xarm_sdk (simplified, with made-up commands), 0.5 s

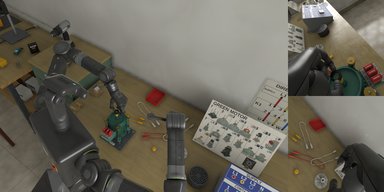R 418 -253 351, 0 0 -100, 82 57 0, 21, tips 16 22 107, 17 71 107, 7 44 74, -10 40 66, -21 39 59. L 319 48 234, -22 -6 -97, -25 97 0, 11, tips 17 -28 107, 18 -64 108, 6 -45 64, -10 -42 57, -21 -41 52. Base. Camera -84 -583 1225, 46 48 -75, 76 -65 5
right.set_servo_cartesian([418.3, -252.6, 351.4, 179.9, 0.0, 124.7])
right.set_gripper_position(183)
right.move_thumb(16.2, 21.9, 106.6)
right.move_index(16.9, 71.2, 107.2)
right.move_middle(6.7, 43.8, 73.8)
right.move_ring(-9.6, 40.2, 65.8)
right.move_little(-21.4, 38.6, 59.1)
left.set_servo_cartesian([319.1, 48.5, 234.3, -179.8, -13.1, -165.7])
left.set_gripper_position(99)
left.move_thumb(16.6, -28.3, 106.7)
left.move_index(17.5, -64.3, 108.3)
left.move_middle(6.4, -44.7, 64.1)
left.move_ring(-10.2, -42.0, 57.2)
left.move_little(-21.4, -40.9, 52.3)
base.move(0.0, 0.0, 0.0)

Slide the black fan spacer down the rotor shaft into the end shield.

right.set_servo_cartesian([418.4, -252.7, 351.3, 179.9, 0.0, 124.7])
right.set_gripper_position(187)
right.move_thumb(16.0, 21.7, 106.2)
right.move_index(16.7, 72.0, 107.3)
right.move_middle(6.7, 43.8, 73.9)
right.move_ring(-9.7, 40.2, 65.8)
right.move_little(-21.2, 38.6, 59.2)
left.set_servo_cartesian([319.6, 49.6, 225.2, -180.3, -12.9, -165.6])
left.set_gripper_position(0)
left.move_thumb(15.8, -30.4, 105.4)
left.move_index(18.6, -58.4, 105.4)
left.move_middle(6.4, -44.7, 64.0)
left.move_ring(-10.6, -41.6, 57.4)
left.move_little(-21.0, -40.9, 52.4)
base.move(-0.2, 0.0, 0.0)
